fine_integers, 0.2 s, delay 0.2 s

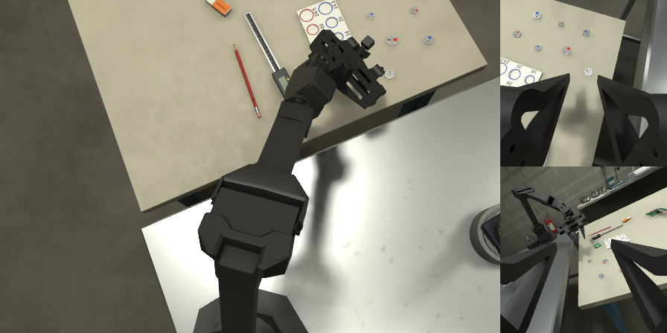R 380 -268 207, 16 98 -8, 91 -18 -36, 66. L 371 16 98, 6 -65 -76, -100 -10 1, 34. Camera 95 321 948, 26 -2 -96, -51 -85 -12
37964,-26833,20657,-15264,-8680,-10215,6600,37137,1637,9773,19035,-17244,7038,3369

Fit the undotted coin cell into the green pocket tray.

37970,-26836,20659,-15266,-8672,-10218,6600,37319,-1112,5321,18499,-18828,5322,3369
